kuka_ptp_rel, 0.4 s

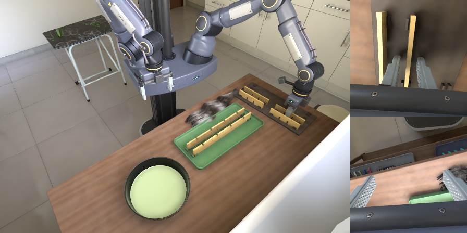R joints -17 4 -8 137 -27 46 29, 279 -200 163, 0 0 -100, 0 100 0, 110. L joints 8 54 -9 72 -16 51 9, 575 318 34, 0 0 -100, -21 98 0, 26. Torso joints 512. Base. Camera 946 -443 748, -62 30 -72, 47 88 -4

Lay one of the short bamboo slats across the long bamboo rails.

L: PTP_REL {A1 0.03, A2 0.12, A3 0.02, A4 -0.21, A5 0.03, A6 0.16, A7 -0.04}
L: GRIP(2.9)
